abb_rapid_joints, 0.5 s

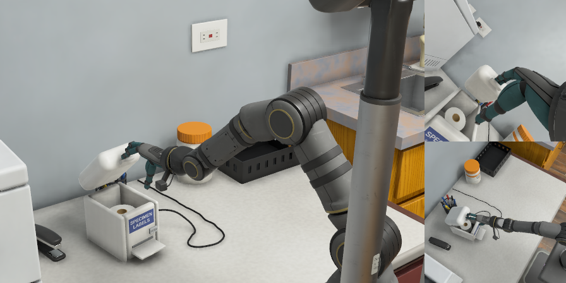R joints -19 30 -9 103 -5 -28 8, 654 138 236, 61 13 -78, 76 18 62, 81, tips 12 -8 104, 18 85 105, 3 86 105. Torso joints 519. Camera -560 785 920, 74 -53 -41, -58 -81 1
MoveAbsJ [-18.9,29.6,-8.8,103.1,-5.3,-28.1,8.3], vmax, fine, tool0;
g_MoveTo 80.6;
Set_thumb [12.4,-7.5,104.1];
Set_index [17.7,85.2,105.4];
Set_middle [3.1,86.4,105.3];
Set_torso [518.5];

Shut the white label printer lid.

MoveAbsJ [-19.3,35.1,-8.6,116.3,-2.9,-46.3,6.3], vmax, fine, tool0;
g_MoveTo 80.4;
Set_thumb [12.4,-7.3,104.3];
Set_index [18.2,84.9,105.4];
Set_middle [3.1,86.0,105.7];
